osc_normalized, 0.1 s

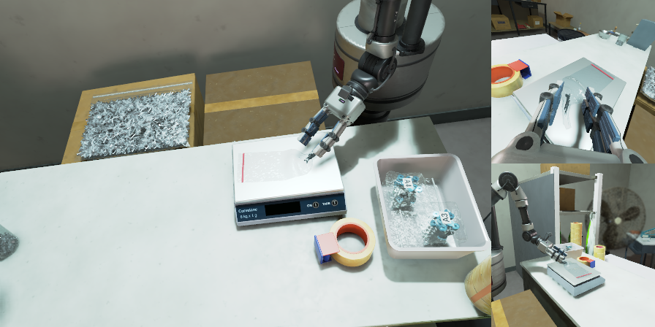R 326 453 136, 72 50 -48, 57 -82 -2, 45. Camera 439 1044 899, 8 -58 -81, -99 6 -14

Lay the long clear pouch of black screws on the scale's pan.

[0.001, 0.002, 0.097, 0.049, -0.078, 0.002, 0.07]
